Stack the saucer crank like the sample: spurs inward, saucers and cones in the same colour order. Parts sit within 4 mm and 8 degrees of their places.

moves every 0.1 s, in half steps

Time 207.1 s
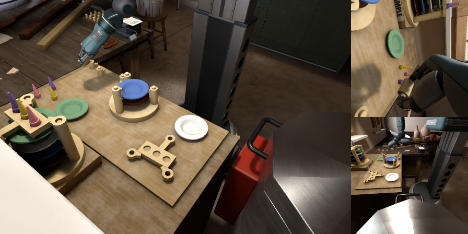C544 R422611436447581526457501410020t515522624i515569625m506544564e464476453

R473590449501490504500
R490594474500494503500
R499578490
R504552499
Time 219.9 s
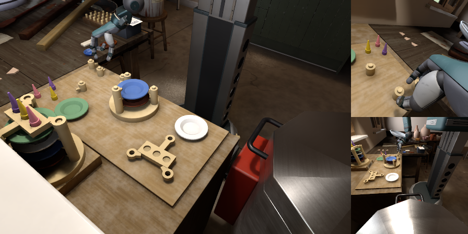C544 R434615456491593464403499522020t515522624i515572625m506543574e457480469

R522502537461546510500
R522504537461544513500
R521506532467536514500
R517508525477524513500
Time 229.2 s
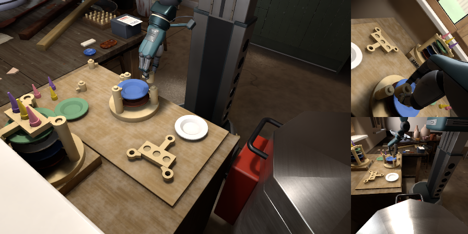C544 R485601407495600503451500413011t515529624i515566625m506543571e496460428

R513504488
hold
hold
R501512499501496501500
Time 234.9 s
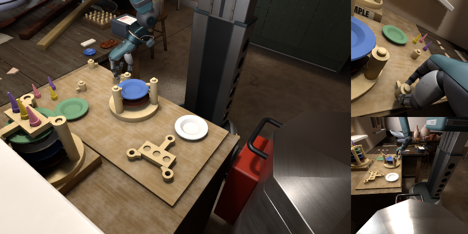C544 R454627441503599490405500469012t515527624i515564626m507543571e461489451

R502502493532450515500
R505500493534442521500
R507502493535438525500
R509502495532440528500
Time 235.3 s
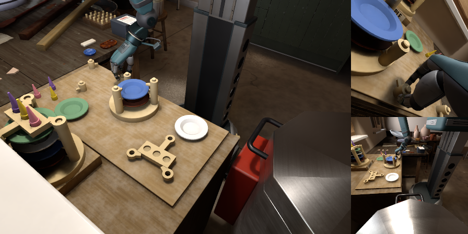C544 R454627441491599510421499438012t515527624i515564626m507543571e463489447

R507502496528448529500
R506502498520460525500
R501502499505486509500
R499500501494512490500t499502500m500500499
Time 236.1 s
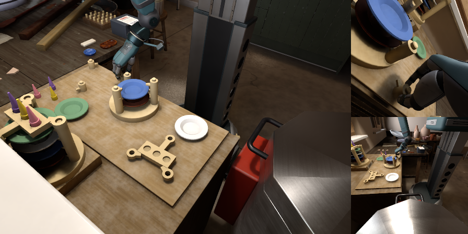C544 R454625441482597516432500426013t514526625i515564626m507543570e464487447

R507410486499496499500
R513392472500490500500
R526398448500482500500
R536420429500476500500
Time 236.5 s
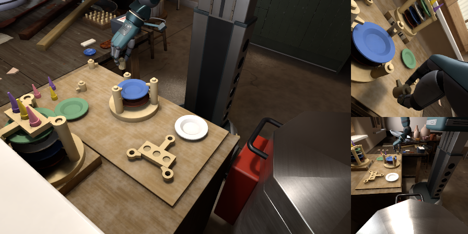C544 R457605435481597515437500422013t514526625i515564626m507543570e473466446

R534462430500478500500
R525498446500484500500
R513508470
R505504488500496500500
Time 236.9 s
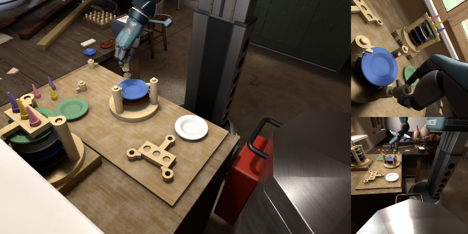C544 R462601424479597513447500415013t514526625i515564626m507543570e481461440

hold
R501500499499500499500
Rt501504499
hold
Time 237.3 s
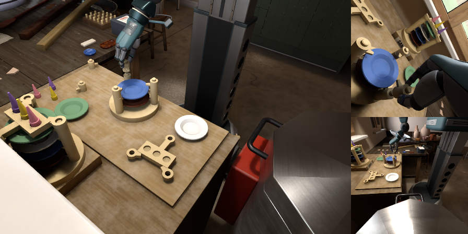C544 R462601423480597513448500415013t514526625i515564626m507543570e481461440

R500502500
R500510500498508494500
R499518501496514490500
R499522501498510491500
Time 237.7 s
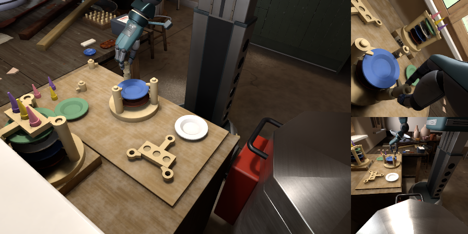C544 R462603423484598512443501418012t515526624i515564626m507543570e480463440

R500520500
R500512500
R500504500
hold
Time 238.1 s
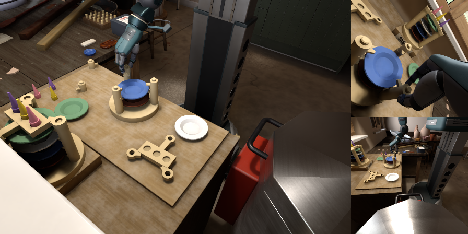C544 R462606423486598512442501419012t515526624i515564626m507543570e479465439

hold
Rt500501500i500499500
Rt500499500i500499500
Rt500498500i500502500
Rt500496500i500504500
Rt500496500i500505500
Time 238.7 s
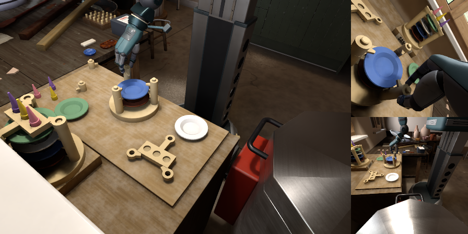C544 R462606423485598512442501418015t515524624i515565626m507543570e479465439

Rt500497500i500506500m500500501
Rt501500500m500500502
Rt500501500i500502500
R499488499m500500502
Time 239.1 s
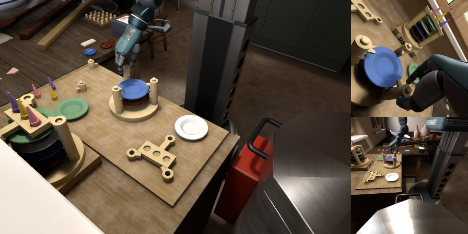C544 R462606423485598512442501418020t515522624i515571626m507543571e479465439

R499464496499502499500m499500502
R493444480495510494500i500500499
R483434454487520485500m500500502
R476450430480530480500
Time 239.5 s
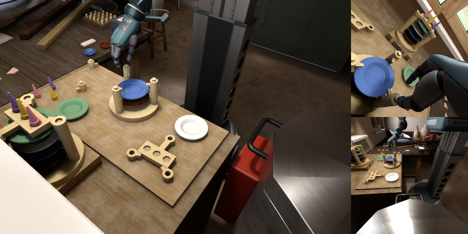C544 R461596418491599508436501423019t515523624i515571625m506543573e484455442

R471476416474538477500
R474500419474536477500
R480510438480528483500
R488508460486518491500
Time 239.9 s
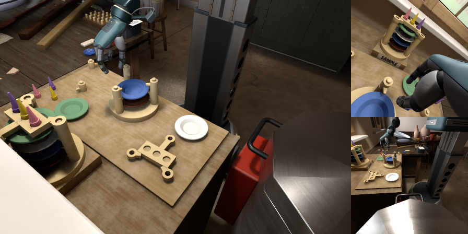C544 R456594403506600494421501439020t515523624i515571625m507543574e487456439

R495504483
R499502496497502500500
hold
R501500501
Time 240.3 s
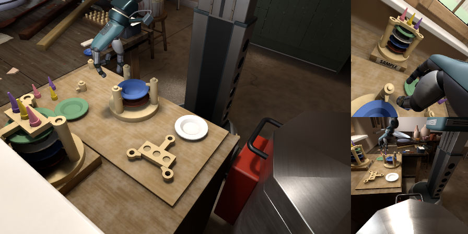C544 R455594400508599489417500444020t515523624i515571625m507543574e486457438

R505512490500498500500
R512532471500494500500
R514550464500492500500
R512554474500494500500
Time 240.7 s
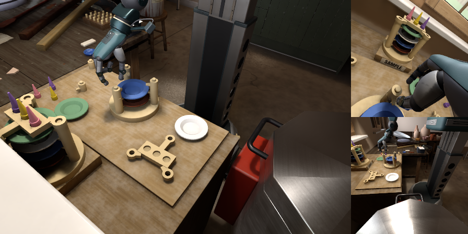C544 R457600395508599489419500441020t515523624i515571625m507543574e486462434

R507542486500496500500
R503520495
hold
hold
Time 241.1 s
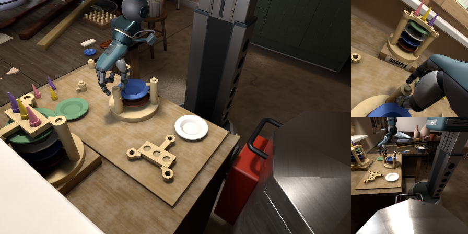C544 R458606393509599489420500439020t515523624i515571625m507543574e485468431

Rt500505500i500496500
hold
Rt500505500
Rt500505500i500496500
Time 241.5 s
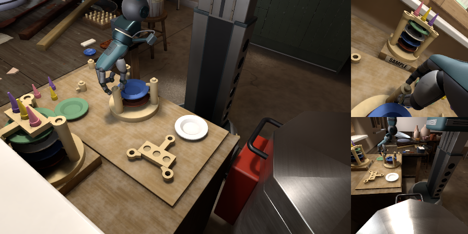C544 R458606393509599489420500439014t515527625i515568625m507543574e485468431

Rt500499500
Ri500496500
Rt500503499i500499500
Ri500499500m500500498
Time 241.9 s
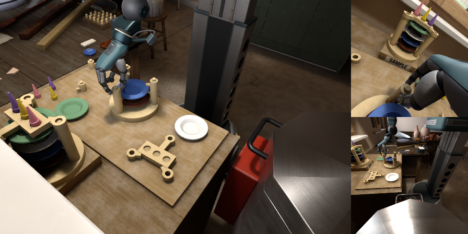C544 R458606393509599489420500439013t515527624i515565625m507543574e485468431

Rt501506499m500500497
Rt500504499i500498499
Rm500500497
hold
hold
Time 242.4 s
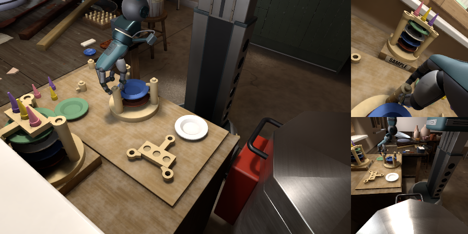C544 R458606393509599489420500439012t515528624i515566625m507543570e485468431

R499500501495508497500
R499500501489516494500
R500500503488518492500
R500500503489518494500
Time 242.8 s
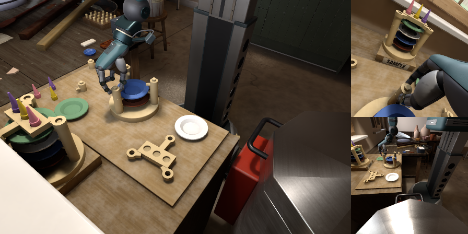C544 R458606393511598481415500448011t515528624i515566625m507543570e484468431

R500500503493512495500
hold
hold
hold
Rt500501500i500499500
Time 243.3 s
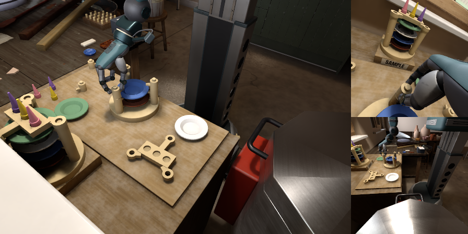C544 R458606393512597479413500451011t515528624i515566625m507543570e484468431

Rt500499500i500499500
Rt500498500i500502500
Rt500497500i500503500
hold
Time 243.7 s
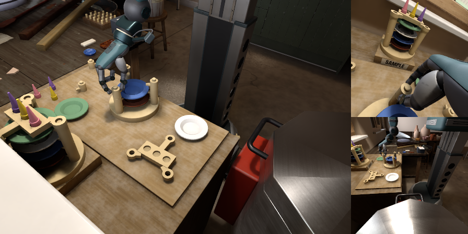C544 R458606393512597479413500451014t514527624i515567625m507543570e484468431

Ri500501500
Rt500498500m500500501
Ri500501500m500500502
R501484499t501497500i500502500
R504458499500498500500t501498500m500500502
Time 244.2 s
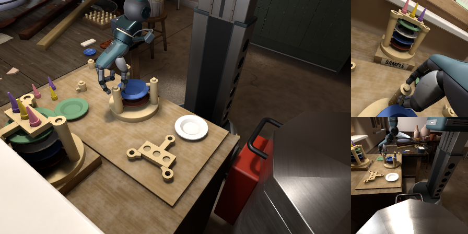C544 R458605393512597479413500451018t514524624i515570625m507543571e484467431

R530448495501490501500m499500502
R572464487504478504500m499500502
R602496479504468507500
R615526476504462507500
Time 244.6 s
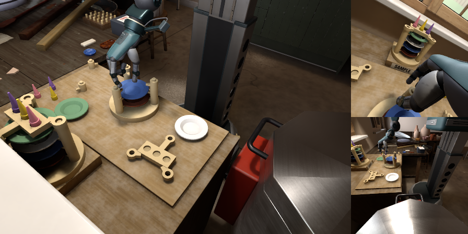C544 R471598391512598483421499439020t515523624i515571625m506543573e492460430

R616546475504462507500
R618552476504460507500
R620552476504460507500
R620550476504458507500
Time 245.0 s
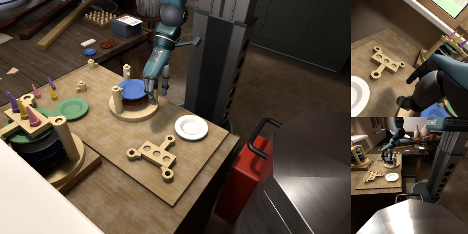C544 R492607388510599488439497421020t515523624i515571625m506543574e503469418

R609546478502462506500
R586542483501470504500
R556530491500482503500
R526512496
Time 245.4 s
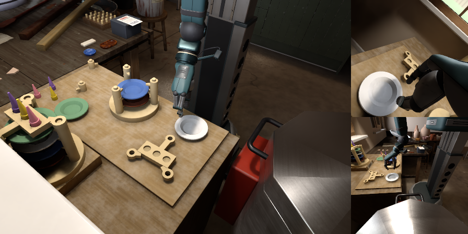C544 R512617384508599492461496408020t515523624i515571625m506543574e514478410

R509502498
hold
R501500499500500500500
hold
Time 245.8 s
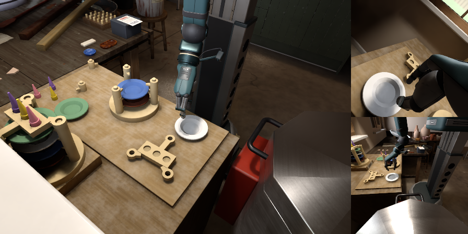C544 R513617384508599492461496408020t515523624i515571625m506543574e515478409

Ri500501500
Rt500493501i500510500m500501505
Rt498474501i500530497m499513525
Rt499458495i501546489m498546541
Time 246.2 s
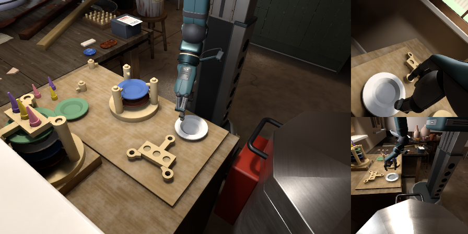C544 R513617383508599492461496408045t514509626i515589625m505547588e515478409

Rt500454486i505547483m498578531
Rt499465483i503531485m499576510
Rt498479485i505516490
Rt501490491
